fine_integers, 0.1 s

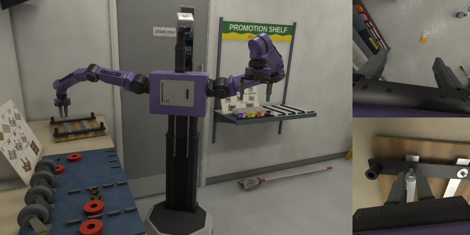R 7 -836 78, 0 0 -100, -84 55 0, 23. L 437 391 357, 0 0 -100, 0 100 0, 94. Base. Camera 1482 274 550, -94 -19 -27, -20 98 2
666,-83605,7754,14897,-27653,-48,2323,43696,39147,35717,-1,-31416,2,9400,0,0,0

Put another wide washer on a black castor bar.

490,-83747,6535,14885,-27645,-23,1940,43708,39158,35706,-6,-31421,-7,9400,6,0,-1
